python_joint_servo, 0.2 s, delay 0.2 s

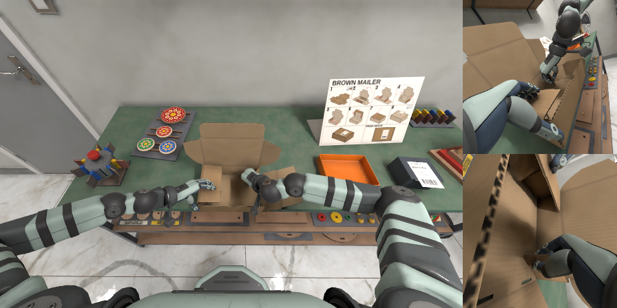R joints 64 41 88 114 27 54 -108, 485 -78 826, 34 -21 -92, 70 71 10, 0, tips 9 36 103, 17 44 105, 4 46 105, -11 48 102. L joints 55 68 91 125 10 6 -92, 391 95 873, -1 -50 -86, -74 59 -33, 81, tips 12 6 104, 18 -89 104, 4 -87 105, -10 -91 102. Torso joints 745. Base. Head 0 52. Camera 124 1 1472, 62 0 -79, 0 -100 0
right.servo_j([1.111, 0.709, 1.537, 1.987, 0.475, 0.942, -1.878])
right.gripper.move(0.000)
right.move_thumb(0.009, 0.036, 0.103)
right.move_index(0.017, 0.044, 0.105)
right.move_middle(0.004, 0.046, 0.105)
right.move_ring(-0.011, 0.048, 0.102)
left.servo_j([0.967, 1.190, 1.594, 2.178, 0.183, 0.112, -1.612])
left.gripper.move(0.081)
left.move_thumb(0.012, 0.006, 0.104)
left.move_index(0.018, -0.089, 0.104)
left.move_middle(0.004, -0.087, 0.105)
left.move_ring(-0.010, -0.091, 0.102)
torso.move(0.745)
base.move(0.000, 0.000, 0.000)
head.move(0.001, 0.909)

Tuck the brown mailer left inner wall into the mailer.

right.servo_j([1.100, 0.703, 1.516, 1.954, 0.454, 0.918, -1.903])
right.move_thumb(0.018, 0.067, 0.084)
right.move_index(0.016, 0.025, 0.095)
right.move_middle(0.004, 0.036, 0.100)
right.move_ring(-0.010, 0.044, 0.101)
left.servo_j([0.787, 1.174, 1.552, 2.129, -0.185, 0.038, -1.677])
left.gripper.move(0.080)
left.move_thumb(0.013, 0.006, 0.104)
left.move_middle(0.003, -0.086, 0.106)
left.move_ring(-0.011, -0.086, 0.103)
torso.move(0.744)
head.move(0.002, 0.907)
